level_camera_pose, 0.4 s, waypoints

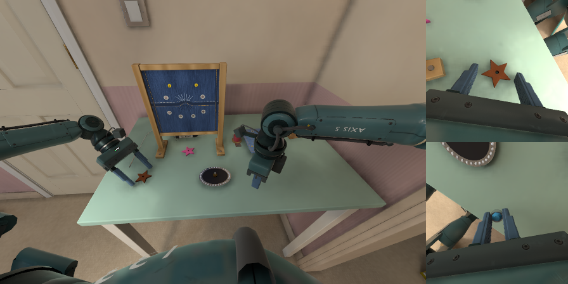R 130 369 250, 1 100 -1, 54 1 84, 21. L -250 417 309, 63 71 -31, -45 0 -90, 68. Base. Camera 432, 0 66 75, 100 0 0
R533592312501600499554501584021 L438604327563571469455500410068 B500500500

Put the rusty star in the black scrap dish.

R533592312501600499554501584000 L438604327563571469455500410027
